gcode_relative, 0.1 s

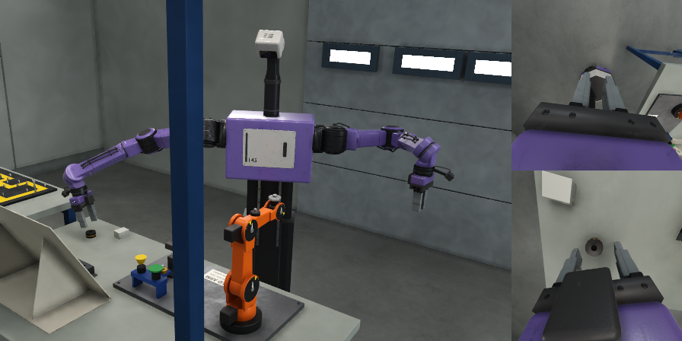R 90 -752 74, 5 24 -97, 98 -19 0, 62. L 246 550 290, 0 -1 -100, 82 -57 1, 26. Base. Camera 1896 98 925, -95 -8 -31, -9 100 3

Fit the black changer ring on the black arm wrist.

T1 G91 G1 X-0.7 Y0.1 Z-1.8 A0.0 B-0.2 C-0.3 S62.4
